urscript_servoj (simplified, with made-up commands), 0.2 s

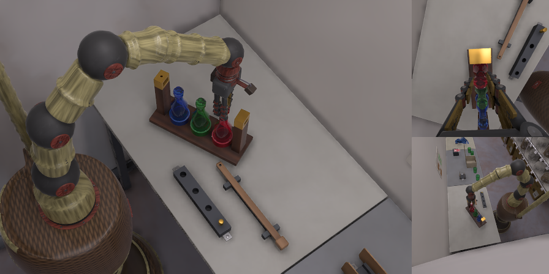R joints -13 9 26 93 0 52 -117, 569 124 216, -1 -1 -100, -76 -65 1, 33. Torso joints 270. Base. Camera 178 -769 1756, 17 46 -87, 95 -33 1
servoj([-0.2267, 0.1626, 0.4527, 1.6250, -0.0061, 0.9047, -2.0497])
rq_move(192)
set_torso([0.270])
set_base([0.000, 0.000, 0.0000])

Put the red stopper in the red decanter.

servoj([-0.2257, 0.1626, 0.4546, 1.6261, -0.0045, 0.8998, -2.0507])
rq_move(207)
